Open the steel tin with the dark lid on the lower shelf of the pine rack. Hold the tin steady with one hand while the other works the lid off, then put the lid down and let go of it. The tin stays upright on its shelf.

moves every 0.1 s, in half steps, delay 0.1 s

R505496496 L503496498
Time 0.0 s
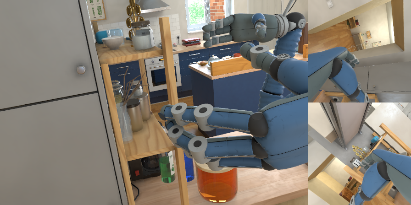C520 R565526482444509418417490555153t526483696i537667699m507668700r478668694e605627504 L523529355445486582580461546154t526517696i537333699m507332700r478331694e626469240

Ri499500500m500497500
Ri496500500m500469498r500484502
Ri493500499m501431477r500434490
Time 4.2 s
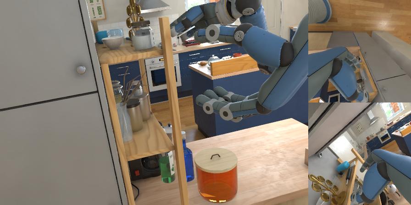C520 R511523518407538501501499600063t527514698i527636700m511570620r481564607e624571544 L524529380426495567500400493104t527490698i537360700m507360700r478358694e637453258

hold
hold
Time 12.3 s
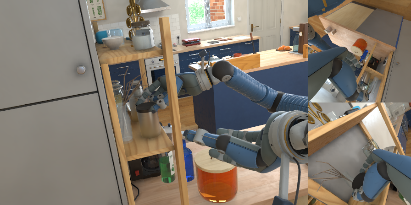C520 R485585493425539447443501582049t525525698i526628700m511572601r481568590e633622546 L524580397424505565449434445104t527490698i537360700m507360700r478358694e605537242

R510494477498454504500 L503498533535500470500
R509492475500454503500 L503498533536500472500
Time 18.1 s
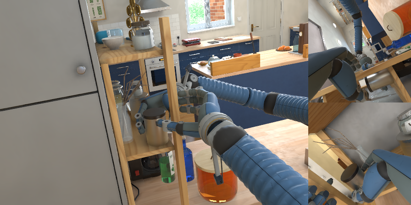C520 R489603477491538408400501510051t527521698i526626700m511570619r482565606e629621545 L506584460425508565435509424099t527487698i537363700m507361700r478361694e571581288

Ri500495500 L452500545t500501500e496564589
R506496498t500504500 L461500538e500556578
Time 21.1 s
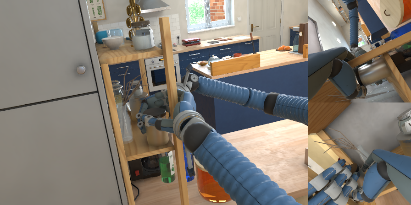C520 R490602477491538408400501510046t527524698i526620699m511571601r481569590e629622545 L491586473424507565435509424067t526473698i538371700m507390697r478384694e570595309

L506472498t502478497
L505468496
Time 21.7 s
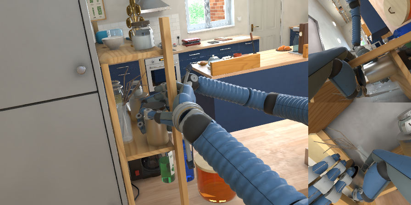C520 R490602477491538408400501510046t527524698i526620699m511571601r481569590e629622545 L492579473425507565435509424067t525473698i538371700m507390697r478384694e570590309

Lt504480497
hold
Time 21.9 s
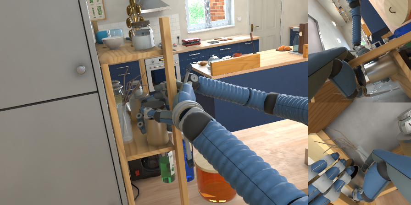C520 R490602477491538408400501510046t527524698i526620699m511571601r481569590e629622545 L491579473424507565435509424067t526473698i537371700m507389698r478384694e570589309

hold
R504492499500502500500t501528495m500501500
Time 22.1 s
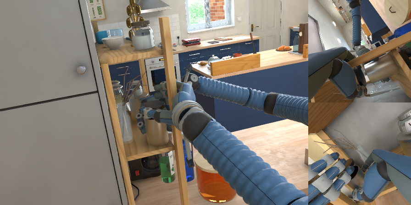C520 R490602477491538408400501510046t527524698i526620699m511571601r481569590e629622545 L491578473424507565435509424067t526473698i537371700m507389698r478384694e570590309

R504490502500504500500
R503490508501512502500
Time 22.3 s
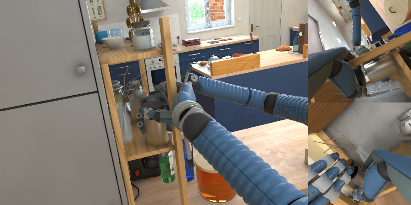C520 R490602477491538408401501510046t526524698i526620699m511572601r481569590e629622545 L491579473424507565435509424067t526473698i537371700m507389698r478384694e570590309

R502492516501518502500
R504494525500528500500
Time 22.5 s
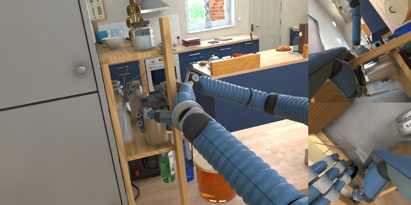C520 R489602478487538408401501514046t526524698i526620699m511572601r481569590e629622545 L491579473424507565435509424067t526473698i537371700m507389698r478384694e570590309

R503494533500534500500
R501494537500538500500
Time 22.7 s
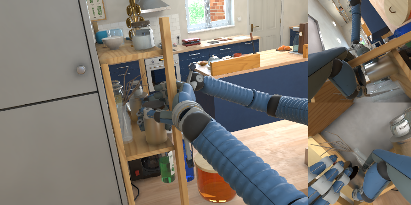C520 R489602481479538410403501523046t526524698i526620699m511572601r481569590e632625545 L491579473425507565435509424067t526473698i537371700m507389698r478384694e570590309

R499494538501538502500
R499494538501536502500
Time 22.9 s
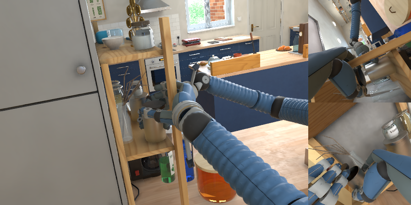C520 R488602485468538413406501535046t526524698i526620699m511572601r481569590e636627545 L492578473425507565435509424067t526473698i537371700m507389698r478384694e570590309

R499494538500536500500
R499494541500534500500
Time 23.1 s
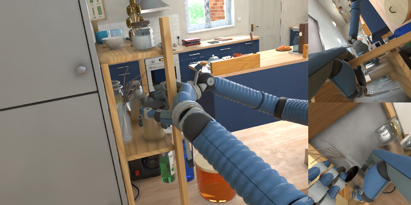C520 R487602489458538418411500545046t526524698i526620699m511572601r481569590e640629544 L491578473424507565435509424067t526473698i537371700m507389698r478384694e570590309

R499496541500534500500 L505500496
R499494534501530502500 L505512494
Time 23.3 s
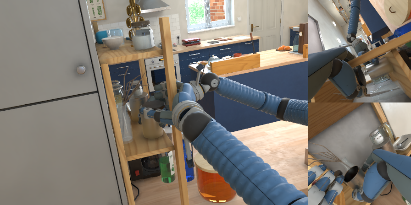C520 R486602493449538423417500555046t526524698i526620699m511572601r481569590e643630544 L491579473424507565435509424067t526473698i537371700m507389698r478384694e570590309

R498496524500526500500 L505530491500502500500
R495496514500522500500 L507550489500504500500
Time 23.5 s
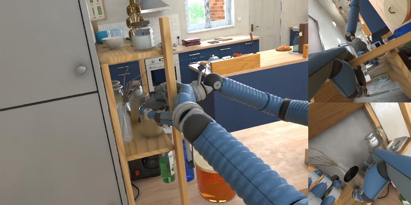C520 R485601497442538428422500563046t526524698i526620699m511572601r481569590e644631544 L492580473424507565435509424067t526473698i537371700m507389698r478384694e570590309

R496496508500522500500e497488502 L506566488500506500500
R494496505502522499500 L507578487500508500500
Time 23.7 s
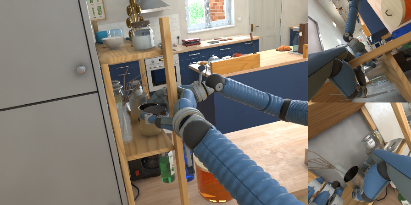C520 R484601498437538432427500568046t526524698i526620699m511572601r481569590e645632544 L492585472425507566434509425067t526473698i537371700m507389698r478384694e570594308

R496496501502524499500 L507580487500508500500
R493496498502524499500 L509580485500508500500
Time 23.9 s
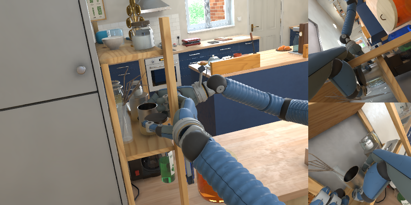C520 R483602500432538437432500574046t526524698i526620699m511572601r481569590e645631544 L492592471427507568433509427067t526473698i537371700m507389698r478384694e570601307

R492496493500524500500 L507578487500508500500
R491494492500526500500 L506564488
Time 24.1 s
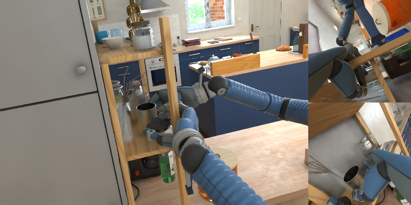C520 R482602500427538443438500579046t526524698i526620699m511572601r481569590e644630544 L493600470429507570431509428067t526473698i537371700m507389698r478384694e570609307

R491496492500528500500 L504546492500504500500
R488496491500530500500 L505528494500502500500
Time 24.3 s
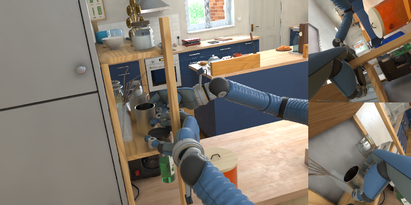C520 R481602500424538447443500582046t526524698i526620699m511572601r481569590e642629544 L493605469430507571429509430067t527473698i537371700m507389698r478384694e571616307

R487496493502532499500 L506520495
R485496494502534499500 L505514496
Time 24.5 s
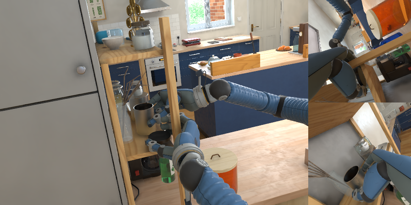C520 R480602500418537457453500588046t526524698i526620699m511572601r481569590e639627545 L493609469431507572429509431067t527473698i537371700m507389698r478384694e572619307

R481494495502534499500 L504512495
R479496499502532499500 L505508496500502500500
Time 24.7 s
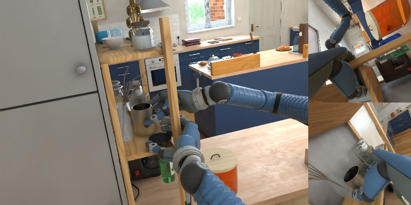C520 R478601500414537466463500593046t526524698i526620699m511572601r481569590e634622546 L493610469431507572429509430067t527473698i537371700m507389698r478384694e572620307

R474496502500528497500 L505508496
R475496507500526497500e440414498
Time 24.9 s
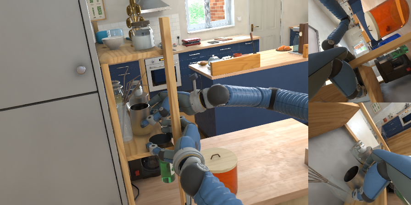C520 R476601501411537475473500596046t526524698i526620699m511572601r481569590e629616546 L493612468431507572428509431067t526473698i537371700m507389698r478384694e572621307

R478496507500522497500e445422494
R484498505502518499500
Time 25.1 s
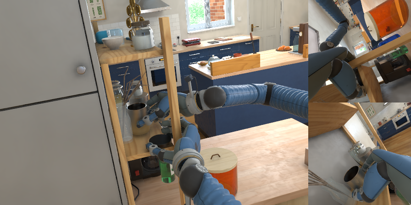C520 R474601502409537480479500598046t526524698i526620699m511572601r481569590e623609546 L493612468432507573428509431067t526473698i537371700m507389698r478384694e572622307

R488498501502512499500
R496498501
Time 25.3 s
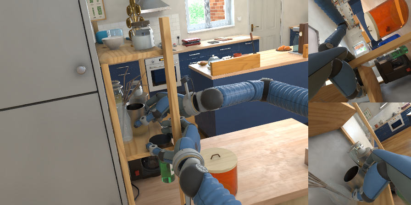C520 R471602503408537487486500599046t526524698i526620699m511572601r481569590e620603545 L493612468431507572428509431067t525473698i537371700m507389698r478384694e572622307

R499500498
hold
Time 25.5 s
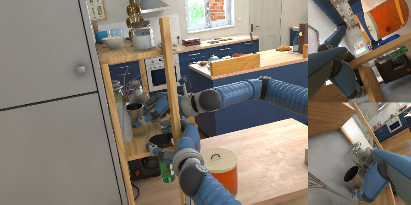C520 R470602503408538488487500599046t526524698i526620699m511572601r481569590e618601545 L493612468431507572428509431067t525473698i537371700m507389698r478384694e572622307

R503498498
hold
hold
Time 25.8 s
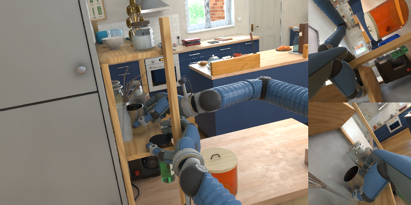C520 R470602503408538488487500599046t526524698i526620699m511572601r481569590e617601545 L493612468431507572428509431067t525473698i537371700m507389698r478384694e572622307

Rt501514499i502487499 Lt502490499i500510499
Rt499500500i500499500 Lt501500500i500501500
Rt500498500i500501500 Lt500501500i500499500m500498500r500498500
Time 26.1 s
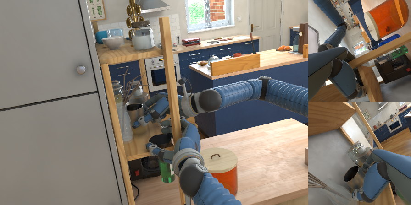C520 R470602503408538488487500599046t527524698i526621700m511572601r481569590e617601545 L493612468431507573428509431068t525473698i537370700m507389698r478384694e572622307

Rt500497500i500502500 Lt500502500i500497500m500497500r500497500
Rt500497500i500503500 Lt500503500i500497500m500495500r500495500
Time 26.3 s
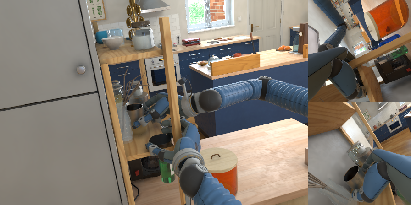C520 R470602503408538488487500599049t527522698i526622700m511572601r481569590e617601545 L493612469432507573428509431070t525474698i537369700m507388698r478384694e572622307

Rt499494500i500507500m500499504r500498504 Lt501508500i500493500m500488501r500488500
Rt500493500i500510500m500498511r500497509 Lt502518500i500483500m500480501r500482500
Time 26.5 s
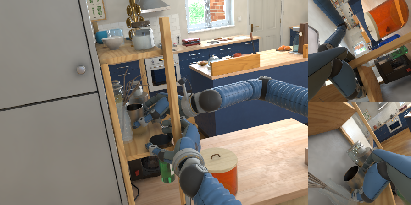C520 R470603503408538488487500599051t527521698i526624700m511572601r481569590e617601545 L493612469432507573428509431073t524475698i537367700m507385698r478381694e572622307

Rt500496500i500507500m500497512r500496510 Lt503520500m500479501r500482500
Rt500499500m500499511r500499509 Lt504516499i500495499m500486500
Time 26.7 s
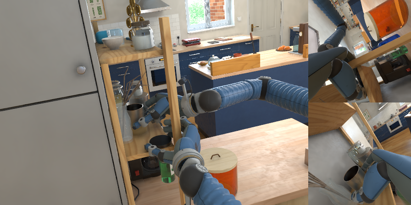C520 R470603503408538488487500599058t526516698i526630700m511571607r482567594e617601545 L493612468432507573428509431091t524483698i537359700m507374699r478370694e572622307

Rt500501500m500500507r500499507 Lt504510499i500504500
R508494497r500500505 L509494493t505505500i500507500m500498500
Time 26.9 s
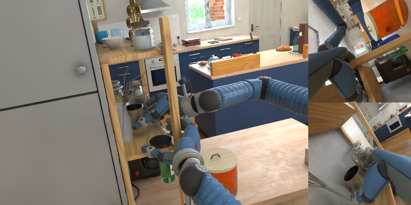C520 R470602503408538488487500599060t526515698i526633700m511569615r482565601e617601545 L493612469432507573428508431112t524494698i537352700m507362700r478360694e572622307

R514492492m500501502 L519488485t505502500i500506500
R528486491 L532484473t505500500
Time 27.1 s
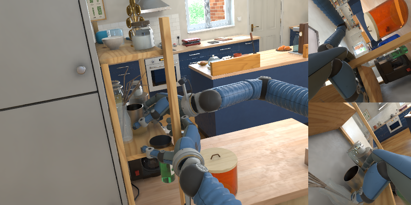C520 R471602503408538488487500599059t526516698i526633700m511569618r482564605e617601545 L493612469432507573428508431114t525497697i537356700m507360699r478359694e572622307

R542478495r500500501 L542482463t504497500
R555470503 L554482446t502496501
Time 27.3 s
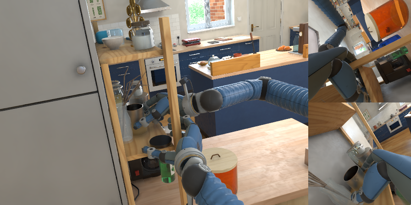C520 R471602503408538488487500599059t526516698i526633700m511570619r482565606e618601545 L495611468431507572428508431113t526498697i537359699m507360699r478359694e572621304

R564464511 L569482432t498495501
R574454521 L581482415t497495500
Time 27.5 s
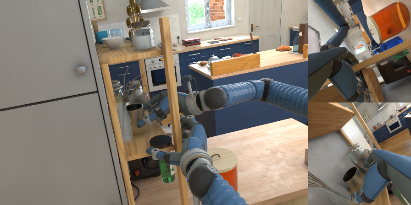C520 R476600503408538488487499599060t526516698i526633700m511570619r482565606e620604545 L499610463431507572429509430110t529496697i537360699m507360699r478359694e571619297

R586446532 L586482405t498497500
R590440547 L587480400
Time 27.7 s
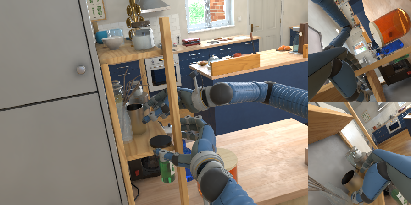C520 R482597504408538488487500599060t526516698i526633700m511570619r482565607e624609546 L506609456430507572429509430107t527492698i537360699m507360699r478359694e571616286

R588440561e556566497 L584482399
R575448568e552558495 L575482407
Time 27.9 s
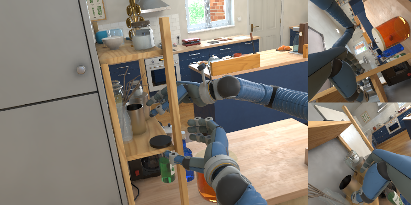C520 R490592508408538488487500599060t526516698i526633700m511570619r482565607e629615546 L513608447430506571429509430106t527491698i537360699m507360699r478359694e572612275

R561456562 L562486419
R543470545 L543486444
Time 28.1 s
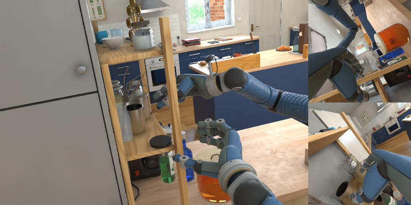C520 R497587514408538488486500599060t526516698i526633700m511570619r482565607e634621546 L521607438430506572429509430106t527491698i537360699m507360699r478359694e574608264

L524494472
R509492508 L508494491
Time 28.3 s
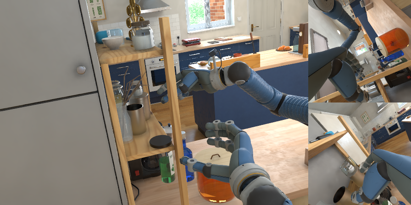C520 R502584519409538487486500599060t526516698i526633700m511570619r482565607e637625545 L525606432431506572429509431106t527491698i537360699m507360699r478359694e576605257

hold
hold
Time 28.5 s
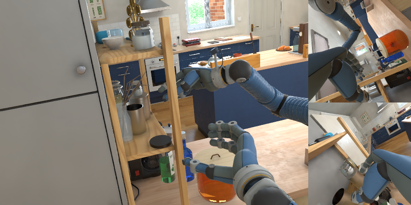C520 R502584520408538487486500599060t526516698i526633700m511570619r482565607e638626545 L526605431431507572428509431106t527491698i537360699m507360699r478359694e577605256

hold
hold
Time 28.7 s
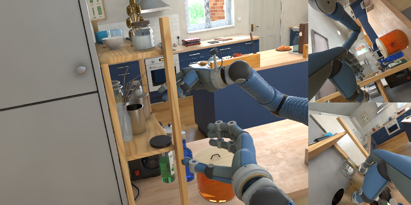C520 R502584520408538488487500599060t526516698i526633700m511570619r482565607e638625545 L526605432431507572428509431106t527491698i537360699m507360699r478359694e577606256

hold
R503494498
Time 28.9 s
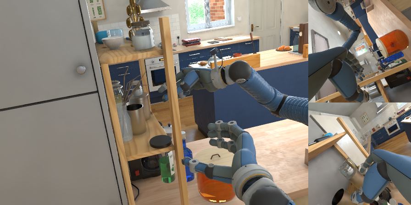C520 R502584520408538488487500599060t526516698i526633700m511570619r482565607e638625545 L526605432432507573428509431106t527491698i537360699m507360699r478359694e577605256

R503494498
hold
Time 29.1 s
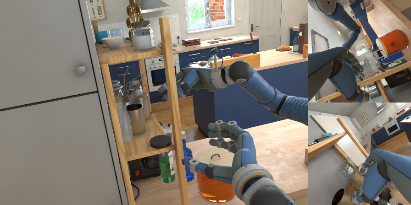C520 R502584520408538488487500599060t526516698i526633700m511570619r482565607e638625545 L526605431431507573428509431106t527491698i537360699m507360699r478359694e577605256

hold
hold
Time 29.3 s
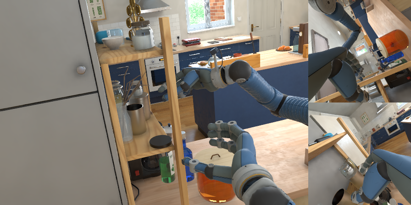C520 R502584520408538488487500599060t526516698i526633700m511570619r482565607e638625545 L526605431431507573428509431106t527491698i537360699m507360699r478359694e577605256

hold
hold
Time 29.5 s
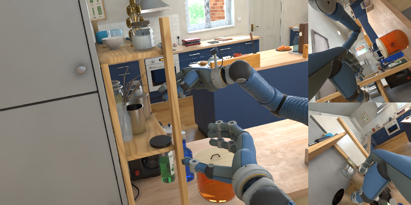C520 R502583520408538488487500599060t526516698i526633700m511570619r482565607e638625545 L526605431432507573428509431106t527491698i537360699m507360699r478359694e577605256

hold
hold
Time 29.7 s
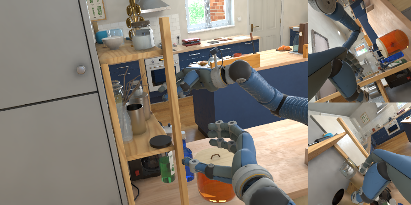C520 R502583520408538488487500599060t526516698i526633700m511570619r482565607e638625545 L526605431432507573428509431106t527491698i537360699m507360699r478359694e577605256

hold
hold
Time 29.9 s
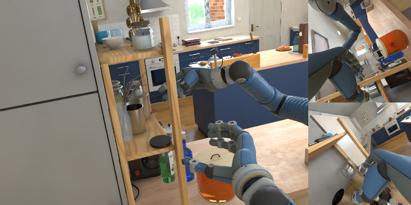C520 R502584520408538488487500599060t526516698i526633700m511570619r482565607e638625545 L526605431432507573428509431106t527491698i537360699m507360699r478359694e577605256

done
